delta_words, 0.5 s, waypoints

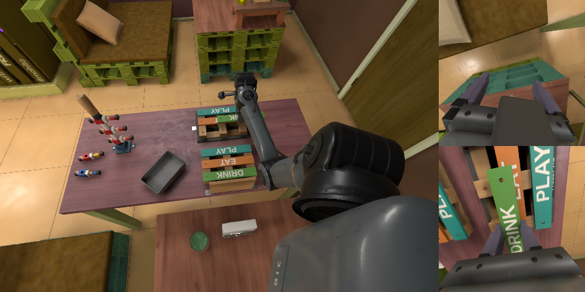R 96 740 583, 0 100 1, -12 -1 99, 37. L -506 718 -155, 0 100 0, 33 0 94, 94. Base. Head -71 60. Camera 828, 0 87 49, 100 0 0

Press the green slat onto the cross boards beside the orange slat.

R left 51 up 1 near 30 tipaway 0 close 23 L right 0
